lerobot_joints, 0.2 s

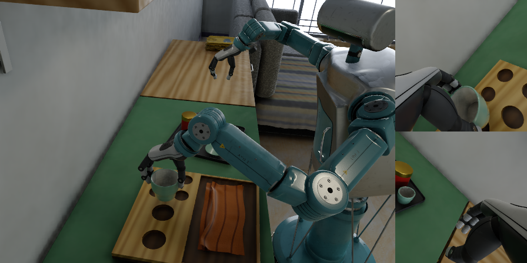R joints 113 68 -83 125 -111 80 -122, 530 -280 151, 0 0 -100, 100 0 0, 39, tips 15 20 125, 21 74 125, 4 74 125. L joints 78 52 -39 85 63 -79 9, 655 367 109, 0 0 -100, -98 18 0, 66, tips 15 -3 125, 22 -84 125, 4 -84 125. Torso joints 156. Base. Camera 539 1007 659, 5 -85 -52, -99 -10 6
{"right_j1.pos": 113.3, "right_j2.pos": 68.4, "right_j3.pos": -82.6, "right_j4.pos": 124.8, "right_j5.pos": -110.9, "right_j6.pos": 79.8, "right_j7.pos": -122.3, "right_grip.pos": 41, "right_thumb_x.pos": 15.1, "right_thumb_y.pos": 19.8, "right_thumb_z.pos": 124.5, "right_index_x.pos": 21.1, "right_index_y.pos": 73.9, "right_index_z.pos": 125.2, "right_middle_x.pos": 4.1, "right_middle_y.pos": 74.2, "right_middle_z.pos": 125.3, "left_j1.pos": 77.7, "left_j2.pos": 52.0, "left_j3.pos": -39.0, "left_j4.pos": 85.2, "left_j5.pos": 62.5, "left_j6.pos": -78.5, "left_j7.pos": 9.3, "left_grip.pos": 69, "left_thumb_x.pos": 15.3, "left_thumb_y.pos": -2.9, "left_thumb_z.pos": 124.6, "left_index_x.pos": 21.9, "left_index_y.pos": -83.7, "left_index_z.pos": 125.4, "left_middle_x.pos": 4.4, "left_middle_y.pos": -84.0, "left_middle_z.pos": 125.3, "t1.pos": 155.6, "forward.pos": 0.0, "left.pos": 0.0, "turn_left.pos": 0.0}

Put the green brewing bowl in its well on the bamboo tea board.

{"right_j1.pos": 113.3, "right_j2.pos": 68.3, "right_j3.pos": -82.6, "right_j4.pos": 124.8, "right_j5.pos": -110.9, "right_j6.pos": 79.8, "right_j7.pos": -122.3, "right_grip.pos": 41, "right_thumb_x.pos": 15.2, "right_thumb_y.pos": 19.6, "right_thumb_z.pos": 124.6, "right_index_x.pos": 21.1, "right_index_y.pos": 73.1, "right_index_z.pos": 125.1, "right_middle_x.pos": 4.1, "right_middle_y.pos": 74.3, "right_middle_z.pos": 125.2, "left_j1.pos": 78.0, "left_j2.pos": 54.1, "left_j3.pos": -37.1, "left_j4.pos": 77.9, "left_j5.pos": 65.7, "left_j6.pos": -77.0, "left_j7.pos": 0.5, "left_grip.pos": 53, "left_thumb_x.pos": 16.9, "left_thumb_y.pos": -28.2, "left_thumb_z.pos": 123.6, "left_index_x.pos": 20.7, "left_index_y.pos": -67.6, "left_index_z.pos": 123.8, "left_middle_x.pos": 4.3, "left_middle_y.pos": -75.8, "left_middle_z.pos": 124.0, "t1.pos": 155.6, "forward.pos": -0.1, "left.pos": 0.1, "turn_left.pos": 0.0}
